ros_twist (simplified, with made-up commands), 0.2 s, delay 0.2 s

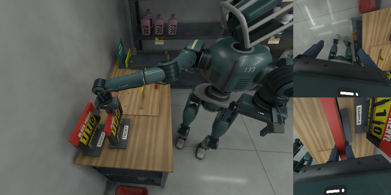R 520 -483 244, 0 0 -100, 44 -90 0, 19. L 409 79 419, 0 0 -100, 0 -100 0, 110. Base. Camera 772 -80 863, -54 -36 -76, -50 87 -5

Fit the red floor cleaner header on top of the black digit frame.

right_twist: {linear: {x: 0.000, y: -0.002, z: -0.023}, angular: {x: 0.00, y: 0.00, z: 0.00}}
right_gripper: {position: 0.000}
left_twist: {linear: {x: 0.000, y: 0.000, z: 0.000}, angular: {x: 0.00, y: 0.00, z: 0.00}}
left_gripper: {position: 0.110}
cmd_vel: {linear: {x: 0.000, y: 0.000}, angular: {z: 0.00}}
